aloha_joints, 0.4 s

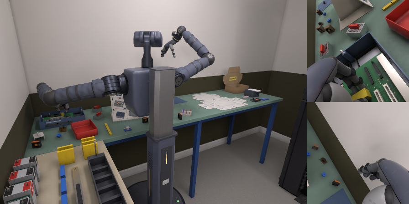R joints 13 109 36 101 124 -93 3, 358 -379 462, 0 0 -100, 91 42 0, 96, tips 15 -12 123, 21 106 124, 4 106 125, -13 107 122, -28 104 102. L joints 62 64 -57 64 111 -97 -95, 496 457 65, -3 3 -100, 7 100 3, 9, tips 15 -30 124, 23 -54 125, 6 -54 124, -10 -43 56, -22 -42 51. Torso joints 689. Base. Camera -876 536 547, 81 -51 -31, -53 -85 1
[1.081, 1.113, -1.001, 1.112, 1.936, -1.692, -1.654, 0.10, 0.015, -0.030, 0.124, 0.023, -0.054, 0.125, 0.006, -0.054, 0.124, -0.010, -0.043, 0.056, -0.022, -0.042, 0.051, 0.223, 1.904, 0.623, 1.762, 2.157, -1.626, 0.051, 1.00, 0.015, -0.012, 0.123, 0.021, 0.106, 0.124, 0.004, 0.106, 0.125, -0.013, 0.107, 0.122, -0.028, 0.104, 0.102, 0.689, 0.000, 0.000, 0.000]

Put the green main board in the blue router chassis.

[1.055, 1.104, -1.003, 1.101, 1.929, -1.669, -1.673, 0.00, 0.019, -0.074, 0.100, 0.019, -0.033, 0.113, 0.004, -0.033, 0.111, -0.010, -0.042, 0.056, -0.022, -0.042, 0.051, 0.223, 1.903, 0.623, 1.762, 2.156, -1.626, 0.050, 1.00, 0.015, -0.012, 0.123, 0.021, 0.106, 0.124, 0.004, 0.106, 0.125, -0.013, 0.107, 0.122, -0.028, 0.104, 0.102, 0.689, 0.000, 0.000, 0.000]
